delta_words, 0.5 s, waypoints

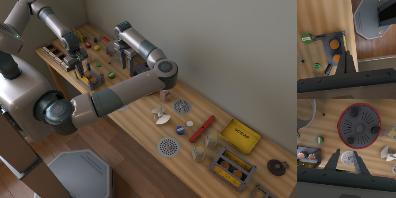R -119 936 969, 0 100 0, 72 0 -69, 46. L -409 1034 1018, 0 100 0, -69 0 -72, 2. Base. Camera 1117, 0 78 63, 100 0 0

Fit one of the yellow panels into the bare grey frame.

R right 0 L left 1 down 13 tipaway 0 close 2 B500500500
